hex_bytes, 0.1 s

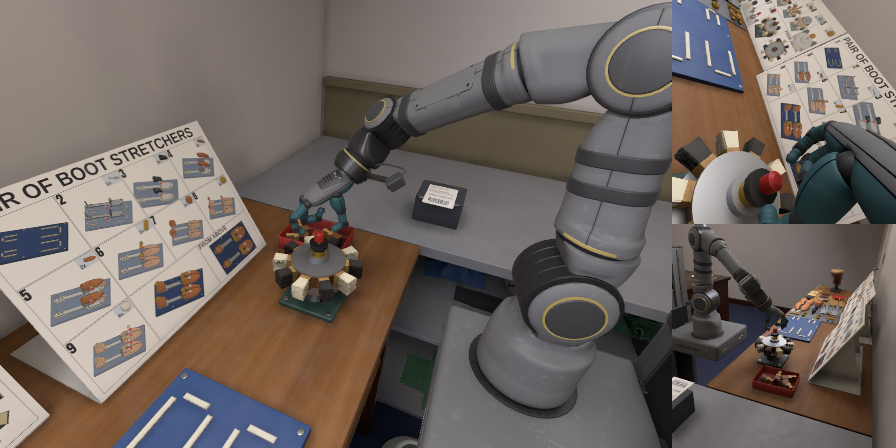R -11 342 517, -3 100 0, -96 -3 -28, 29, tips 12 10 93, 14 68 93, 5 36 58. Base. Camera 486, 3 53 85, 100 -6 0

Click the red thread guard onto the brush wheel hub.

8117EE7518037FF8286B980D7E68197F8804812800800800800800800
